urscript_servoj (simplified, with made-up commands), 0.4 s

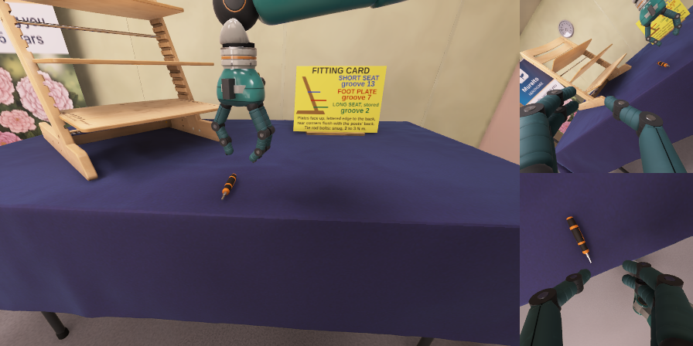R joints 78 81 -65 105 -91 81 24, 475 -332 127, 1 -1 -100, -95 -32 -1, 45, tips 0 -31 146, 12 31 147, -12 30 147. L joints 24 55 -36 127 136 11 -46, 459 79 187, 69 -72 3, -49 -50 -71, 38, tips 0 6 144, 12 -51 147, -12 -48 147. Torso joints 441. Base. Head -46 26. Camera 168 -66 272, 63 -65 -44, -72 -70 0
right: servoj([1.3653, 1.4094, -1.1292, 1.8331, -1.5915, 1.4059, 0.4232])
right: rq_move(165)
right: set_thumb([0.000, -0.031, 0.146])
right: set_index([0.012, 0.031, 0.147])
right: set_middle([-0.012, 0.030, 0.147])
left: servoj([0.4190, 0.9559, -0.6291, 2.2198, 2.3662, 0.1881, -0.8106])
left: rq_move(178)
left: set_thumb([0.000, 0.006, 0.144])
left: set_index([0.012, -0.051, 0.147])
left: set_middle([-0.012, -0.048, 0.147])
set_torso([0.441])
set_base([0.000, 0.000, 0.0000])
set_head([-0.8005, 0.4505])

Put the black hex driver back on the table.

right: servoj([1.3676, 1.4280, -1.1215, 1.8580, -1.5767, 1.4161, 0.4307])
right: set_middle([-0.012, 0.031, 0.147])
left: servoj([0.4197, 0.9566, -0.6301, 2.2199, 2.3670, 0.1893, -0.8108])
left: set_thumb([0.000, 0.006, 0.143])
left: set_middle([-0.012, -0.049, 0.147])
